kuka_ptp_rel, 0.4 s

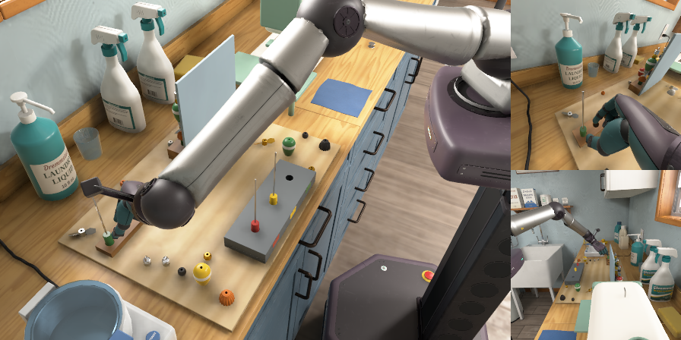R joints -28 76 25 51 99 -67 -24, 698 325 956, 47 17 -87, 35 -94 0, 12, tips 15 28 125, 15 66 125, 7 44 74, -10 40 66, -21 39 60. Torso joints 815. Base. Camera 338 780 1608, 15 -70 -70, -98 -22 0

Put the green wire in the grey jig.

PTP_REL {A1 -0.94, A2 5.21, A3 0.13, A4 -7.64, A5 -0.04, A6 0.41, A7 -2.85}
GRIP(11.3)
